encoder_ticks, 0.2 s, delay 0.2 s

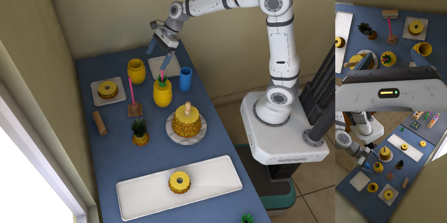R joints 31 14 107 38 49 99, 565 -183 275, 46 27 -85, 45 -89 -4, 110. Torso joints 479. Camera 583 747 1162, -4 -59 -81, -100 7 0
2401,2211,3271,2484,2600,3174,110,479

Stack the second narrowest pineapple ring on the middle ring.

2363,2353,3135,2447,2517,3326,110,479
